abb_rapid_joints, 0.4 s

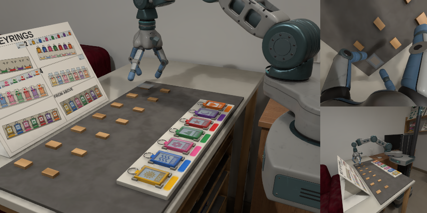R joints 48 -31 52 56 0 73 -17, 660 -270 918, -1 0 -100, 100 1 -1, 56, tips 0 -37 157, 124 0 138, 0 37 157, -124 0 138. Torso joints 592. Camera 106 743 1276, 41 -82 -39, -89 -45 0
MoveAbsJ [47.8,-31.0,52.5,55.6,-0.2,72.6,-17.1], vmax, fine, tool0;
g_MoveTo 55.5;
Set_thumb [0.0,-37.4,157.3];
Set_index [124.0,0.0,137.7];
Set_middle [0.0,37.1,157.0];
Set_ring [-123.9,0.0,138.3];
Set_torso [591.6];

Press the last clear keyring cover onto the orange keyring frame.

MoveAbsJ [44.4,-26.6,57.8,49.1,0.6,73.2,-18.9], vmax, fine, tool0;
Set_thumb [0.0,-37.9,157.6];
Set_index [124.0,0.0,137.6];
Set_middle [0.0,37.0,157.1];
Set_ring [-124.2,0.0,138.1];
